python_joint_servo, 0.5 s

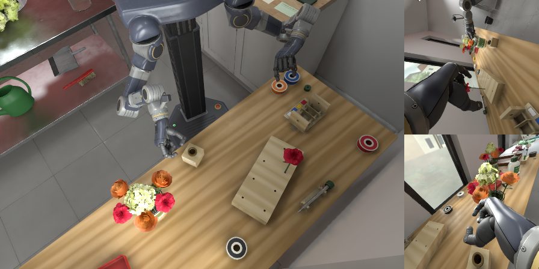R joints 63 44 -57 124 21 -82 93, 529 -269 1057, 67 46 -58, 57 -82 0, 17, tips 17 24 106, 17 70 108, 6 43 74, -10 40 66, -22 39 59. L joints 72 61 -43 113 101 -84 -62, 438 232 1109, 63 -16 -76, -6 97 -25, 48, tips 15 -4 125, 15 -90 126, 6 -44 74, -10 -41 66, -21 -39 60. Torso joints 547. Base. Camera 954 -324 1938, -45 15 -88, 42 90 -6
right.servo_j([1.102, 0.761, -0.993, 2.167, 0.363, -1.432, 1.631])
right.gripper.move(0.017)
right.move_thumb(0.017, 0.024, 0.106)
right.move_index(0.017, 0.070, 0.108)
right.move_middle(0.006, 0.043, 0.074)
right.move_ring(-0.010, 0.040, 0.066)
right.move_little(-0.022, 0.039, 0.059)
left.servo_j([1.256, 1.063, -0.744, 1.980, 1.768, -1.463, -1.091])
left.gripper.move(0.048)
left.move_thumb(0.015, -0.004, 0.125)
left.move_index(0.015, -0.090, 0.126)
left.move_middle(0.006, -0.044, 0.074)
left.move_ring(-0.010, -0.041, 0.066)
left.move_little(-0.021, -0.039, 0.060)
torso.move(0.547)
base.move(0.000, 0.000, 0.000)

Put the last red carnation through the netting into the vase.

right.servo_j([0.670, 0.880, -1.075, 1.980, 0.096, -1.522, 1.931])
right.move_index(0.017, 0.069, 0.108)
right.move_little(-0.021, 0.039, 0.058)
left.servo_j([1.257, 1.062, -0.743, 1.981, 1.769, -1.463, -1.091])
left.move_little(-0.021, -0.039, 0.059)
